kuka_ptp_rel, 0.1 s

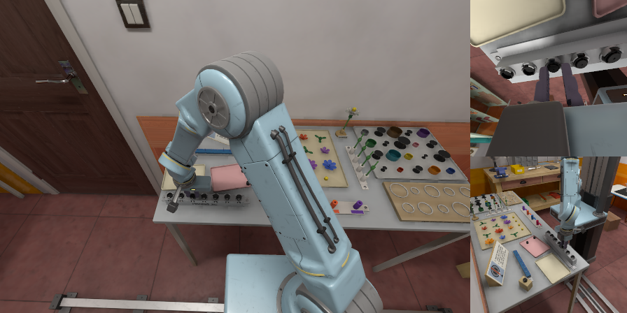R joints -41 38 11 115 -23 32 55, 366 348 64, 1 1 -100, -1 -100 -1, 19. Torso joints 495. Base. Camera 16 186 697, 63 1 -77, 2 -100 0

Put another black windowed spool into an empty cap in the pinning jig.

PTP_REL {A1 0.22, A2 -0.53, A3 -0.12, A4 0.20, A5 0.34, A6 0.34, A7 0.26}
